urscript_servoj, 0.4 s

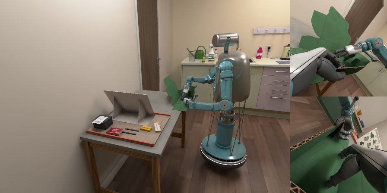R joints 32 20 -46 101 44 -63 -46, 456 -23 17, 32 0 -95, 6 100 2, 90, tips 15 -6 125, 21 100 126, 4 99 125. L joints -3 22 -12 100 99 -51 -8, 364 76 49, -24 -94 -26, -97 24 0, 21, tips 15 -30 123, 21 -61 124, 4 -71 124. Torso joints 283. Base. Camera 131 1803 771, 37 -86 -37, -93 -37 -6
servoj([0.5656, 0.3516, -0.8005, 1.7671, 0.7628, -1.0950, -0.7976]) # right
rq_move(16) # right
set_thumb([0.015, -0.006, 0.125]) # right
set_index([0.021, 0.100, 0.126]) # right
set_middle([0.004, 0.099, 0.125]) # right
servoj([-0.0538, 0.3855, -0.2045, 1.7470, 1.7215, -0.8939, -0.1313]) # left
rq_move(200) # left
set_thumb([0.015, -0.030, 0.123]) # left
set_index([0.021, -0.061, 0.124]) # left
set_middle([0.004, -0.071, 0.124]) # left
set_torso([0.283])
set_base([0.000, 0.000, 0.0000])

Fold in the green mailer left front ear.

servoj([0.5589, 0.3480, -0.8080, 1.7347, 0.7646, -1.0799, -0.8133]) # right
rq_move(59) # right
set_thumb([0.016, 0.004, 0.127]) # right
set_index([0.021, 0.093, 0.127]) # right
set_middle([0.004, 0.096, 0.126]) # right
servoj([-0.0178, 0.3764, -0.2262, 1.7247, 1.7097, -0.9021, -0.1210]) # left
rq_move(255) # left
set_thumb([0.016, -0.041, 0.121]) # left
set_index([0.021, -0.054, 0.123]) # left
set_middle([0.004, -0.066, 0.124]) # left
